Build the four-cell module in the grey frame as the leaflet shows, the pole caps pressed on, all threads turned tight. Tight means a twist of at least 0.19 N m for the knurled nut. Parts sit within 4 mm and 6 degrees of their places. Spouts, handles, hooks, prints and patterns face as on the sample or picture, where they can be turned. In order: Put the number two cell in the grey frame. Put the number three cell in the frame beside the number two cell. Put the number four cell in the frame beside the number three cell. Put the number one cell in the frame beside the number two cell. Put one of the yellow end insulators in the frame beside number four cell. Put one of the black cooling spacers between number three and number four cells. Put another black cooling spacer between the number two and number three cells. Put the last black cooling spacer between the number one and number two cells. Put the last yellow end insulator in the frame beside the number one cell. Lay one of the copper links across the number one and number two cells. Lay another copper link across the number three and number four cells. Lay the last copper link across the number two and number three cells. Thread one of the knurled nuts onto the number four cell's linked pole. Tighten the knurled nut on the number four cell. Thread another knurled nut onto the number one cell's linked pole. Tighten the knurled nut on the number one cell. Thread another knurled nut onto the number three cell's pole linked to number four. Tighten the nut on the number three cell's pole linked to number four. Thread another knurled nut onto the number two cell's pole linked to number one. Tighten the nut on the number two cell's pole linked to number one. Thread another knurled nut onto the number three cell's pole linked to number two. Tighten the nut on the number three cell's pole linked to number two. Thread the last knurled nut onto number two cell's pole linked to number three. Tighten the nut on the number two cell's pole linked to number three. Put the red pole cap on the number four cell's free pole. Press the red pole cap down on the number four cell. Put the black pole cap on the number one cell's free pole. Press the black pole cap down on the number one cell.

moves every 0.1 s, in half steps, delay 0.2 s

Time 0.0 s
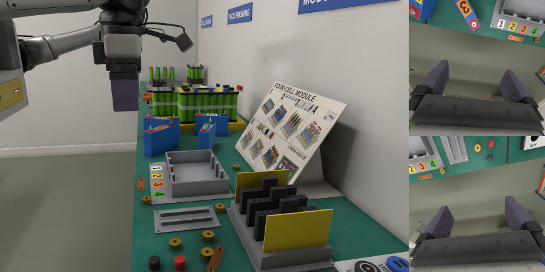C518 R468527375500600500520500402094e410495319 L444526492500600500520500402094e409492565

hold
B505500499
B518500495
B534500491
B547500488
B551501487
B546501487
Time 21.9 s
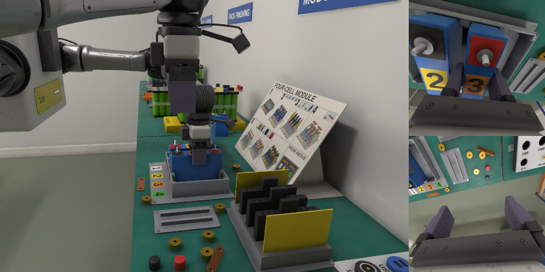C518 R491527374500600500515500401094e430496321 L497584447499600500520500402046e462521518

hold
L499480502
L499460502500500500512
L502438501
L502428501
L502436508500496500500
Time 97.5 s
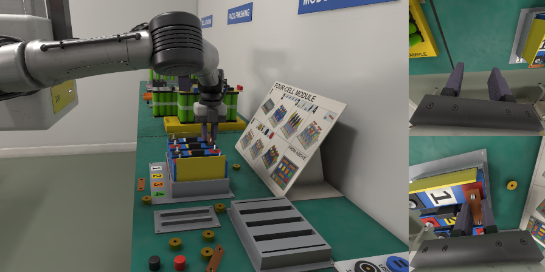C518 R505576470499600501598501520019e488503395 L482546526500600500495500400046e434499591

R500506500500500500509
hold
R500500500
hold
hold
hold
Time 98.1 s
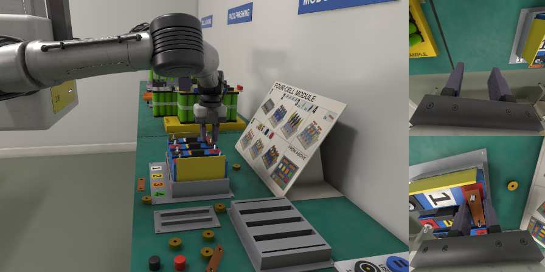C518 R505576470499600500598501520028e488504395 L482546526500600500495500400046e434500591

hold
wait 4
R498480499
R493462496
R480448490
R462446478
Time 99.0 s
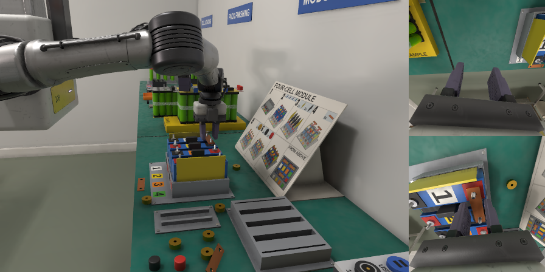C518 R504571470499600501598501520028e487501394 L482546526500600500495500400046e434499591

R438462464500502500500e485460457
R416484452
R401504443
R395514438500502500500
R391522436e485492450
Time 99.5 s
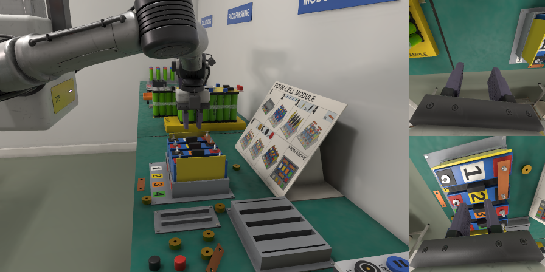C518 R487565460500600501598500519028e484494382 L482546526500600500495500400046e434500591

R392526439499502502500e488498463
R405540445e495512475
R420558455
R444572468
R466580483
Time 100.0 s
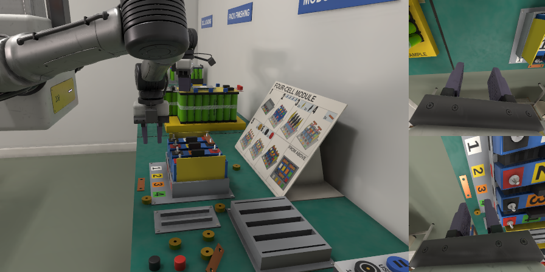C518 R461574445500600500598500518028e481496373 L482546525500600500495500400046e434499591

R484574492498500499500
R495560497
R498540499
R500524500
R501510498
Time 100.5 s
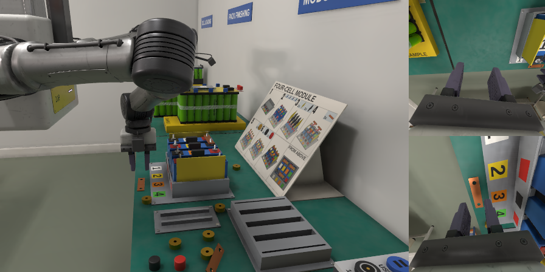C518 R456592442500600500598500518028e485509375 L482546526500600500495500400046e434499591

hold
R500500500
hold
R500502500
R500518500
R500534500502502501500
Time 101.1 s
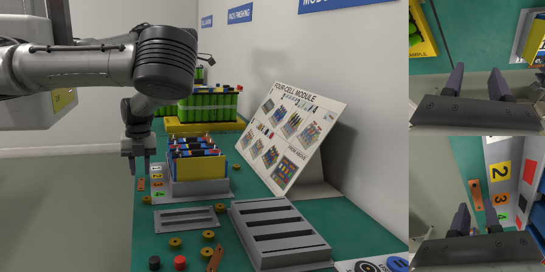C518 R456593442500600500598500518028e485510375 L482546526500600500495500400046e434499591

R500540500e502528508
R500536500
R500526500
R500518500
hold
